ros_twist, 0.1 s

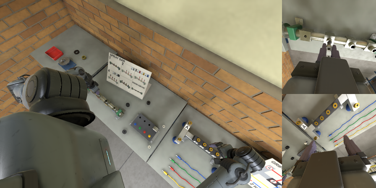R 562 -151 311, 0 0 -100, 0 -100 0, 94. L -7 586 139, 0 0 -100, 47 -88 0, 20. Base. Camera 183 55 1046, 15 37 -91, 92 -38 0

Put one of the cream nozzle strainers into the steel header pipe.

right_twist: {linear: {x: 0.000, y: 0.000, z: 0.000}, angular: {x: 0.00, y: 0.00, z: 0.00}}
right_gripper: {position: 0.094}
left_twist: {linear: {x: 0.000, y: -0.001, z: -0.024}, angular: {x: 0.00, y: 0.00, z: 0.00}}
left_gripper: {position: 0.010}
cmd_vel: {linear: {x: 0.000, y: 0.000}, angular: {z: 0.00}}
